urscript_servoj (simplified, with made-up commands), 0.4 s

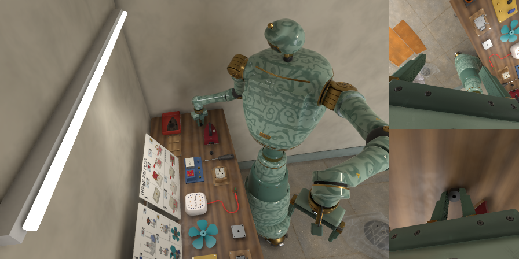R joints -30 11 53 90 60 -96 -91, 41 -560 866, -1 -1 -100, -92 39 1, 24. L joints 105 42 -95 62 139 -122 62, 548 364 1314, 0 0 -100, 0 -100 0, 110. Torso joints 536. Base. Camera 969 378 2037, -50 -54 -68, -66 74 -11
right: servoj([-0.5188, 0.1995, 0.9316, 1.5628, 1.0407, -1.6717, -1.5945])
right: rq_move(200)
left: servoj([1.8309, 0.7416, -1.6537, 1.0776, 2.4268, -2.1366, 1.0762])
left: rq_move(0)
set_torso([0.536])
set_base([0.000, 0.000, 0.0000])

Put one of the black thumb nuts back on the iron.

right: servoj([-0.5364, 0.2011, 0.9361, 1.6082, 1.0698, -1.7132, -1.5761])
right: rq_move(255)
left: servoj([1.8309, 0.7425, -1.6535, 1.0784, 2.4268, -2.1365, 1.0760])
